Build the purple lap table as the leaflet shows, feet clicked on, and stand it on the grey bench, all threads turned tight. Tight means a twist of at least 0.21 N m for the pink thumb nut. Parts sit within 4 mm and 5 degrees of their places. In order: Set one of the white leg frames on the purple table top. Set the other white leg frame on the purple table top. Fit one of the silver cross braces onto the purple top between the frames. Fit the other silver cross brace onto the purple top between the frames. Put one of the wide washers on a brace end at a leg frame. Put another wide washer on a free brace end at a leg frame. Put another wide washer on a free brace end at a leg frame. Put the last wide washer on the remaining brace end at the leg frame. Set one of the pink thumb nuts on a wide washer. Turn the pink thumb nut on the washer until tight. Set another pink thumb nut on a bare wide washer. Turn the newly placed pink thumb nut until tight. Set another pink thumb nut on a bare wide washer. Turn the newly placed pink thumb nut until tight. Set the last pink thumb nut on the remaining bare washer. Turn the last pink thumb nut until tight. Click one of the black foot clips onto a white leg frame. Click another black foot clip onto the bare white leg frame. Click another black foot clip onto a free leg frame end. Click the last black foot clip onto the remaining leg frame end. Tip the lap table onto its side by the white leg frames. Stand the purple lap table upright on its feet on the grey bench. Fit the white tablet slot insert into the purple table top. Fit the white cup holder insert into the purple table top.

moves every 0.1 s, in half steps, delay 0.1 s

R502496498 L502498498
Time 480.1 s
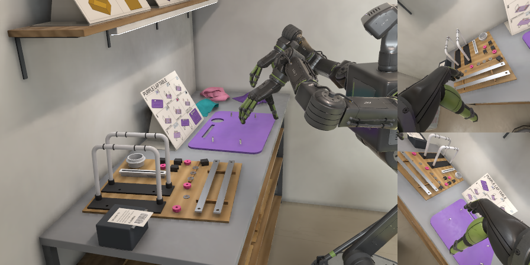C522 R568615671499600499400499491096t515488623i521606624m504606625r487607622l472604602e632608724 L549622586500600500600500508096t515512623i521394624m504394625r487393622l472396602e583593513

R502492498e502494500 L502494498
R502482496e500484500 L502482498e500484502
R502468496e500470500 L502468498e500470502
R500454496e486472497 L502456498e500460502
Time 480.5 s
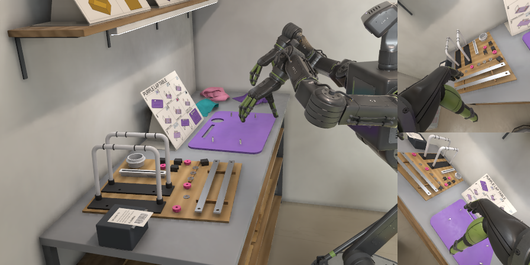C522 R568611671499600499400499491096t515488623i521606624m504606625r487607622l472604602e632605724 L549618586501600500600499508096t515512623i521394624m504394625r487393622l472396602e583589513

R500444498e472476493 L502446498e500454502
R500450498e486468497 L502452498e500456502
R502458496e502460500 L502460498e500460502
R504460496e504460500 L504460498e500462500
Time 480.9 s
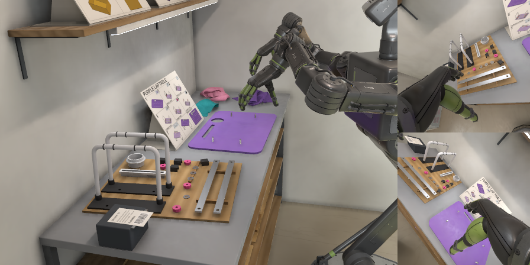C522 R568601671499600499400499491096t515488623i521606624m504606625r487607622l472604602e629598723 L549608586501600500600499508096t515512623i521394624m504394625r487393622l472396602e583580513

R504460498e502462500 L504460496e500462500
R502462498e504460500 L502462496e500464500
R500462496e504462500 L502464498e500466502
R502462496e498466500 L502464498e500466502
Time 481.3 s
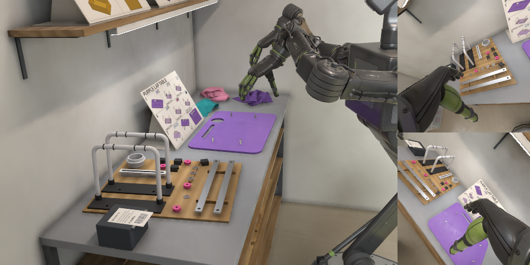C522 R568592671499600499400499491096t515488623i521606624m504606625r487607622l472604602e629589723 L549599586501600500600499508096t515512623i521394624m504394625r487393622l472396602e583571513

R502466498e502468500 L502466498e498468502
R502468498e516456503 L502468498e498468500
R502472498e530444507 L502474498e498470500
R502484496e518466506 L504486496
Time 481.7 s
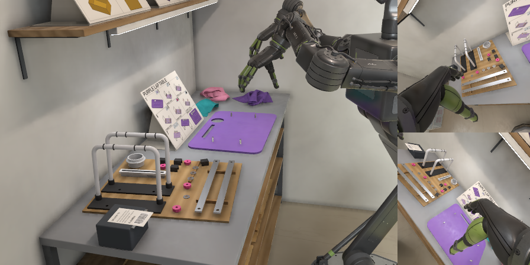C522 R568586671500600499400499491096t515488623i521606624m504606625r487607622l472604602e632579724 L549593586500600500600500508096t515512623i521394624m504394625r487393622l472396602e583564513

Re504492500
L502498498
hold
hold
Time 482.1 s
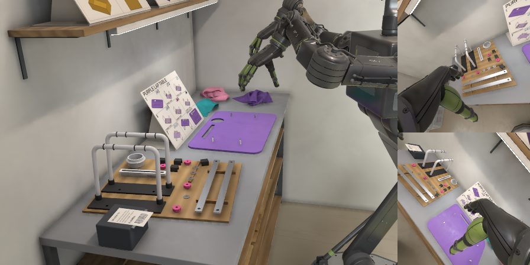C522 R568586671499600499400499491096t515488623i521606624m504606625r487607622l472604602e632578724 L549592586501600500600499508096t515512623i521394624m504394625r487393622l472396602e583564513

hold
B501502496
B503505487
B506509476
B509514466
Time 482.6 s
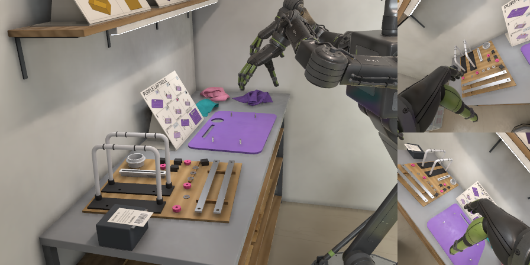C522 R570586672499600499400499493096t515488623i521606624m504606625r487607622l472604602e636579723 L548592587500600500600500506096t515512623i521394624m504394625r487393622l472396602e579564513

R501496494 B511518457
B513521448
B516523440
B518525434
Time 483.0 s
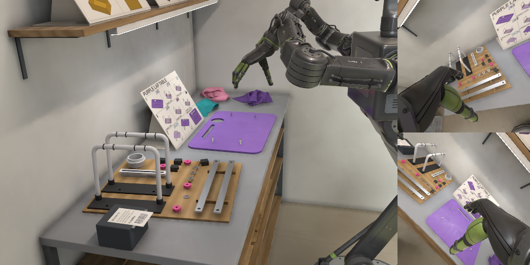C522 R577585676499600500400499508096t515488623i521606624m504606625r487607622l472604602e651578716 L544592595501600500600499491096t515512623i521394624m504394625r487393622l472396602e563564518

B519527429
B520529425
B520530423
B520530422
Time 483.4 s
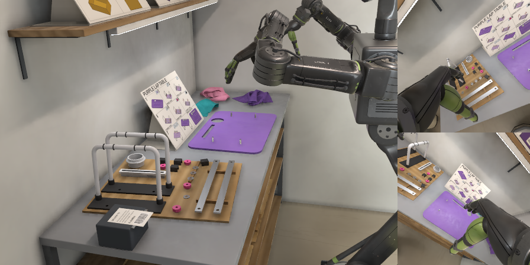C522 R590586680499600500405499530096t515488623i521606624m504606625r487607622l472604602e672578702 L540592609501600500595499469096t515512623i521394624m504394625r487393622l472396602e540564530

B520530423
B520529425
B519527429
B518525435
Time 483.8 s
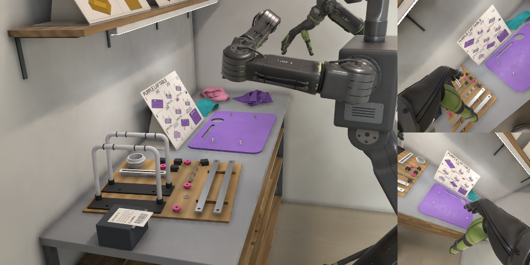C522 R604585681499600500414499551096t515488623i521606624m504606625r487607622l472604602e689578684 L539592623500600500585499448096t515512623i521394624m504394625r487393622l472396602e521564547

B515523441
B513520448
B511517457
B508513467
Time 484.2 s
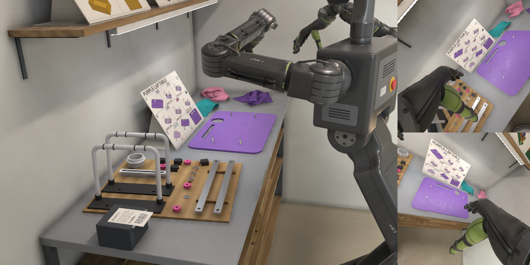C522 R614585680499600500424499565096t515488623i521606624m504606625r487607622l472604602e698578669 L540592635500600500575499434096t515512623i521394624m504394625r487393622l472396602e510564561

B506509477
B503505487
hold
hold
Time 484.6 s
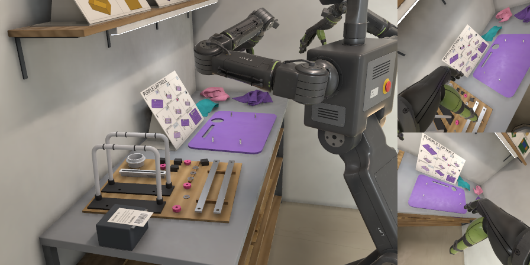C522 R618585679499600500429499570096t515488623i521606624m504606625r487607622l472604602e701578664 L541592639500600500571499429096t515512623i521394624m504394625r487393622l472396602e508564566

hold
hold
hold
hold
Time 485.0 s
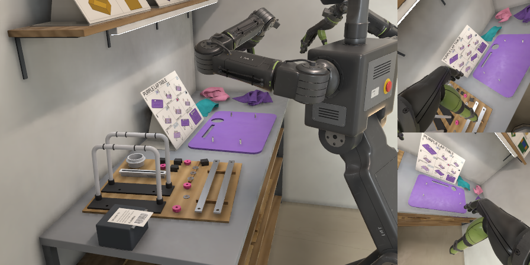C522 R618585679499600500428499570096t515488623i521606624m504606625r487607622l472604602e700578664 L541592639500600500571500429096t515512623i521394624m504394625r487393622l472396602e508564565

Lr500501500
Li501500500m501500500r500518501l500505503
Li502500500r501547490l503533506
Lm502500500r502563461l507560489
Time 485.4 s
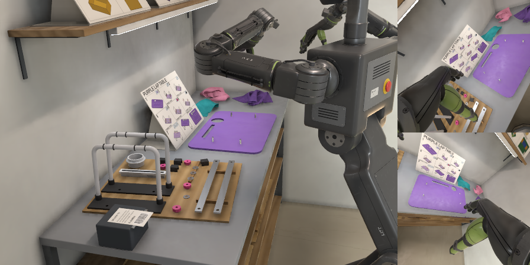C522 R618585679499600500428499570096t515488623i521606624m504606625r487607622l472604602e700578664 L541592639500600500571499429096t515512623i522395624m504394625r487404623l472399604e507564565

Li502500500r502545449l507558460
Lr501518457l502531454
Lr501502480l501506469
Ll501499491
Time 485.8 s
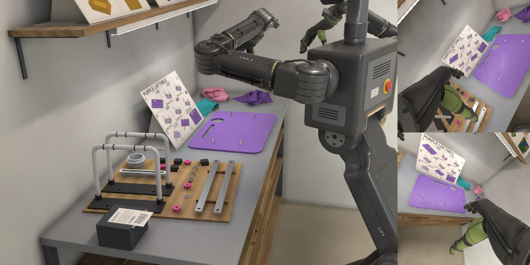C522 R618585679499600500428499570096t515488623i521606624m504606625r487607622l472604602e700578664 L541592639500600500571500429096t515512623i524395624m506394625r489459570l478462566e507564565

L498498496t500496501i500506501m500505500r501501497l501499496
L485500489t500488501i500515501m500512500e493490485
L468502481t500489501i500514501m500512500r500500499e483486466
L443504469500504500500t500487500i500511500m500512500e471498445
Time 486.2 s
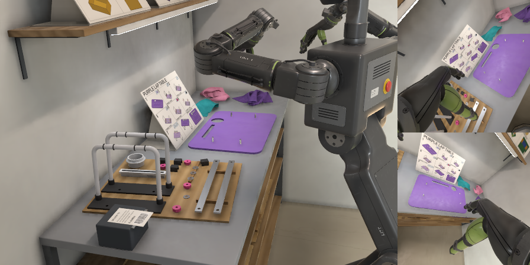C522 R618585680499600500428499570096t515488623i521606624m504606625r487607622l472604602e700578664 L539593638500600500571500429086t515504624i524406626m506402625r490460566l479461560e506562561

L422510459500508500500t500488500i500511500m500512500e463514426
L410516453500512498500t500487500i500511500m500512500e462528416
L408520453497518494500t500487500i500511500m500512500
L408522453493522489500t500489500i500512500m500512500
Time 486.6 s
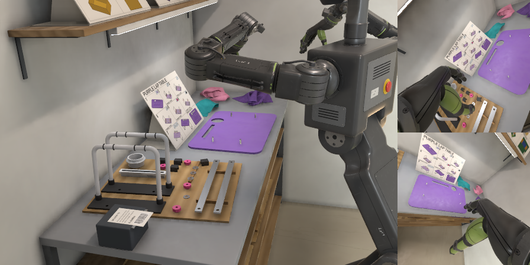C522 R618585679499600500428499570096t515488623i521606624m504606625r487607622l472604602e700578664 L521596629501600499565498424057t515490624i524419626m506417625r490460566l479461560e497567543

L408526455489524485500t500490500i500505500m500511500
L410526457488526481500t500493500i500506500m500505500
L413526460488526479500t500498500m500504500
L414526458490526479500t500501500i500502500m500501500
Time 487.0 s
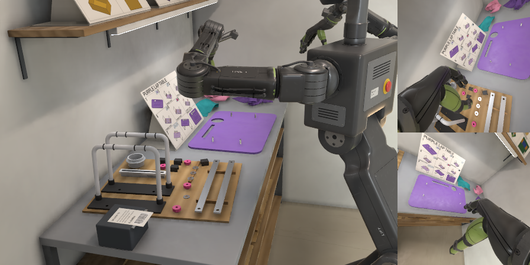C522 R618585679499600500428499570096t515488623i521606624m504606625r487607622l472604602e701578664 L501602620513599489549484414036t515479624i524428626m506428625r490460566l479461560e495574530

L410528455492528481500t500494499i499505499m500505499r500500499l500500499
L408526455497530488500t500498500i500500499m500501500r499500500l500501500
L408526453505530494500t500493499i500503499m500503499r500500499l500500499
L410524451512530501500t500501500i500498500m500498500r500500501l501500500
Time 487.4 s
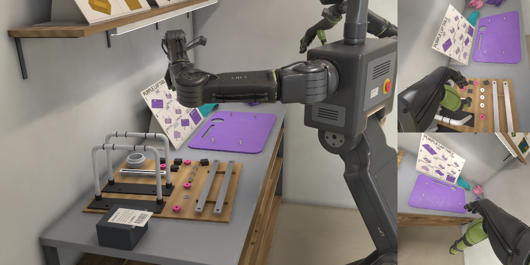C522 R618585679499600500428499570096t515488623i521606624m504606625r487607622l472604602e701578664 L482608610523596481527475407030t515476624i523431625m506431625r490460566l479461560e495579525

L412522454515530509500
L418518456519528516500
L422516459518526518500
L420518456518528518500
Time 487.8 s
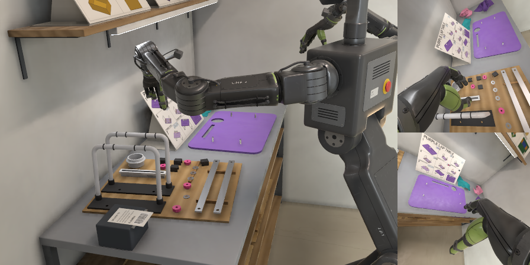C522 R618585679499600500428499570096t515488623i521606624m504606625r487607622l472604602e701578664 L462613601513599490507489401031t515476624i523430625m506429625r490460566l479461559e495582521

L420518458517528516500
L423522463511526513500
L431526467505524509500
L452526475504518504500
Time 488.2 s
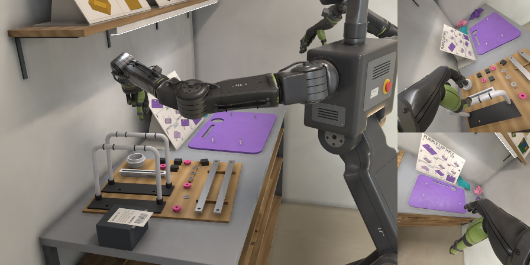C522 R618585679499600500428499570096t515488623i521606624m504606625r487607622l472604602e701578664 L444618593502600499487499401032t515476624i523430625m506429625r490460567l479461559e495583527

L475526486
L491518493500504502500
L498512496
hold
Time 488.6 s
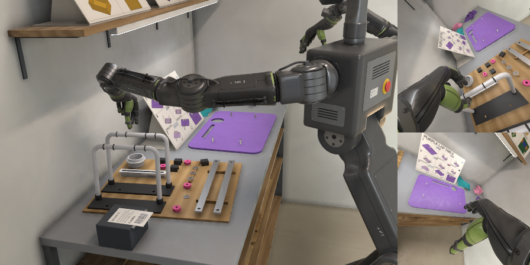C522 R618585679499600500428499570096t515488623i521606624m504606625r487607622l472604602e701578664 L438624591501600500481501402032t515476624i523430625m506429625r490460567l479461559e495582533

hold
L502498498
hold
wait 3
L504496496
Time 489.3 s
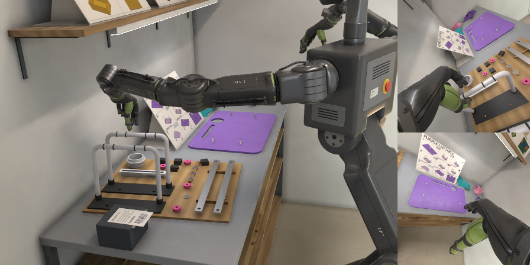C522 R618585679499600500428499570096t515488623i521606624m504606625r487607622l472604602e701578664 L438624591501600500481500402032t515476624i523430625m506429625r490460567l479461559e495582533

hold
hold
L504500498
L510516501t500496500i500501500m500501500r500500499
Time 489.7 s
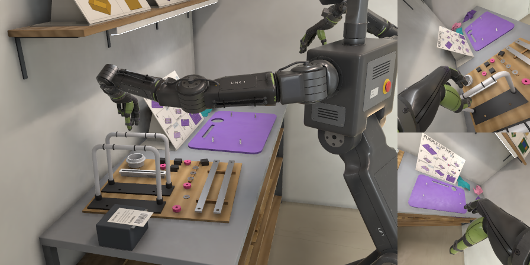C522 R618585679499600500428499570096t515488623i521606624m504606625r487607622l472604602e701578664 L439624590501600500481500402032t515476624i523430625m506429625r490460567l479461559e495583532

L516532505500502500500t501484497i500507499m500507498r500500497l500500498
L514536503t500494499i500502500m500503500r500500499l499500500
L510532503500502500500t501483495i499509498m500509497r500499498l500500498
L506522501t499508502i500497501m500498502r500500501l500500501
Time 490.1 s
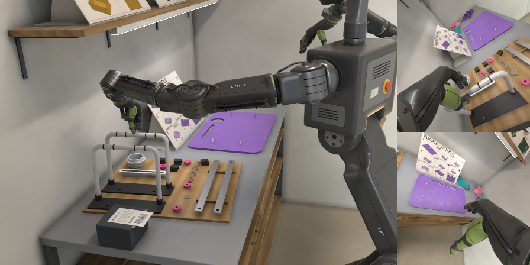C522 R618585679499600500428499570096t515488623i521606624m504606625r487607622l472604602e701578664 L441631591501600500480500402018t516467622i523434625m506434624r490460565l479461559e495588529

L504512498m500497501
Lt499514503m500495502r500500502
Lt500506501
Lt500502500
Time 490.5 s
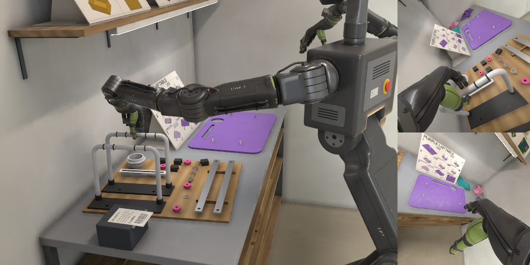C522 R618585679499600500428499570096t515488623i521606624m504606625r487607622l472604602e701578664 L441634592501600500479500402028t515474624i523432625m506432625r490460566l479461559e496589529

hold
Lt500494500i500505500m500505500
Lt500495500
Lt500495500i500505500m500505500
Lt500496500i500505500m500505500
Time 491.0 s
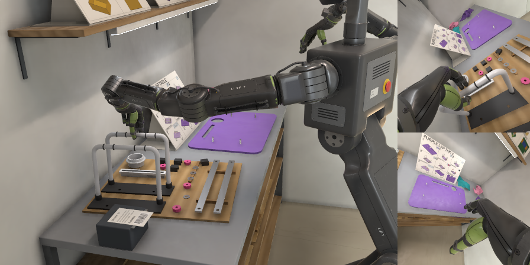C522 R618585679499600500428499570096t515488623i521606624m504606625r487607622l472604602e701578664 L441633591501600500479500402020t515471624i523436626m506436625r490460566l479461559e496589529

Lt500496500i500505500m500505500
Lt500496500i500506500m500505500
Lt501500500i500501500m500501500
L502500498t501492497i499504498m500504498r500500499l500500499
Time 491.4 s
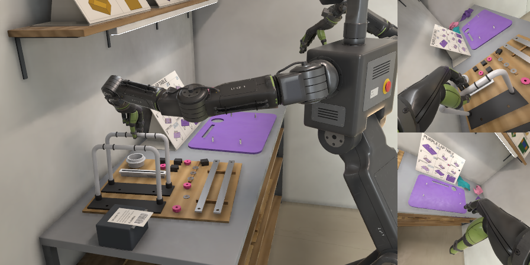C522 R618585679499600500428499570096t515488623i521606624m504606625r487607622l472604602e701578664 L441633592501600500479500402014t515468625i524440626m506440626r490460566l479461559e496589529

Lt502483494i499508497m500507496r500500497l500500497
Lt502477492i498511496m500510495l501500497
Lt502479492r500500497
Lt502479492i498512496m499511495r500500497l501499498
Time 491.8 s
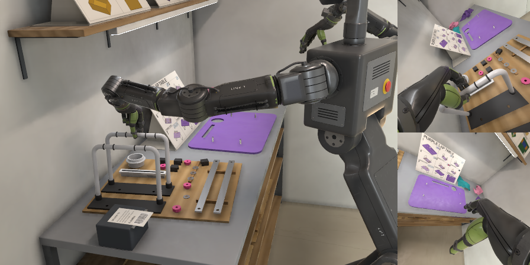C522 R618585679499600500428499570096t515488623i521606624m504606625r487607622l472604602e701578664 L441634592501600500479500402011t515466624i523440625m507440625r490460563l479461557e496589529

Ll501499498
Lr500500497l500500498
Li498511496r500500497l500500498
L500496498e500492502
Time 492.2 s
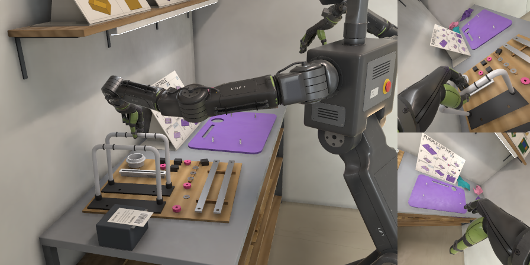C522 R618585679499600500428499570096t515488623i521606624m504606625r487607622l472604602e701578664 L441634591501600500479500402011t515466624i524441626m506440625r490460560l479460554e496589529

L501494492504500500500r500499497l500499498e497494492
L499492484508500499500
L498490478510500497500
L498488474512500497500r499499499l500499499
